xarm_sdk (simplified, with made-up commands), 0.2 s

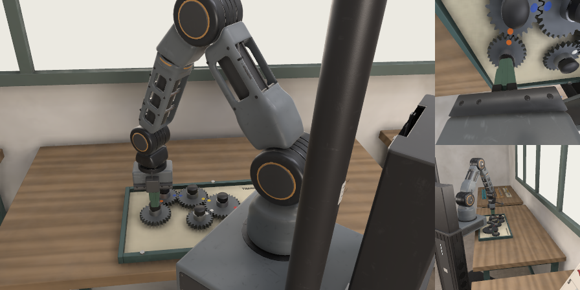R 405 20 73, 0 0 -100, -74 -67 0, 0. Base. Camera -186 577 710, 50 -70 -51, -81 -59 2
arm.set_servo_cartesian([404.7, 20.3, 73.1, -179.8, -0.1, -48.0])
arm.set_gripper_position(0)
base.move(0.0, 0.0, 0.0)

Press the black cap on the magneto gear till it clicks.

arm.set_servo_cartesian([405.3, 21.1, 57.0, -179.8, -0.1, -48.0])
base.move(0.1, 0.0, 0.0)
